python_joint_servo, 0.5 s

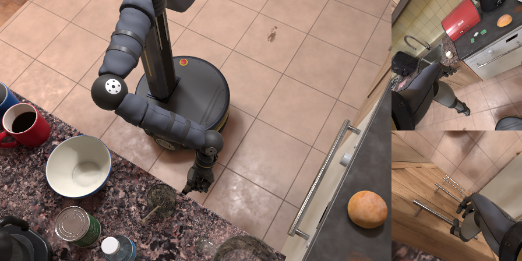R joints 84 83 -111 93 61 -74 -62, 369 -647 903, -11 -89 -44, 5 43 -90, 6, tips 17 32 105, 18 62 107, 7 43 70, -10 40 62, -21 39 56. L joints 131 10 -83 93 -85 98 -97, 438 -54 1332, 0 0 -100, -100 0 0, 96, tips 15 12 123, 21 -106 124, 4 -106 125, -13 -107 122, -28 -104 102. Torso joints 738. Camera 563 -900 2063, -20 37 -91, 91 42 -3
right.servo_j([1.461, 1.454, -1.937, 1.624, 1.061, -1.285, -1.086])
right.gripper.move(0.006)
right.move_thumb(0.017, 0.032, 0.105)
right.move_index(0.018, 0.062, 0.107)
right.move_middle(0.007, 0.043, 0.070)
right.move_ring(-0.010, 0.040, 0.062)
right.move_little(-0.021, 0.039, 0.056)
left.servo_j([2.294, 0.178, -1.444, 1.618, -1.487, 1.708, -1.692])
left.gripper.move(0.096)
left.move_thumb(0.015, 0.012, 0.123)
left.move_index(0.021, -0.106, 0.124)
left.move_middle(0.004, -0.106, 0.125)
left.move_ring(-0.013, -0.107, 0.122)
left.move_little(-0.028, -0.104, 0.102)
torso.move(0.738)

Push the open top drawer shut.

right.servo_j([1.547, 1.417, -1.952, 1.806, 1.063, -1.444, -0.929])
right.gripper.move(0.027)
right.move_thumb(0.016, 0.018, 0.106)
right.move_index(0.017, 0.076, 0.108)
right.move_middle(0.007, 0.043, 0.074)
right.move_ring(-0.010, 0.041, 0.066)
right.move_little(-0.021, 0.039, 0.059)
left.servo_j([2.292, 0.179, -1.445, 1.623, -1.489, 1.706, -1.688])
torso.move(0.740)
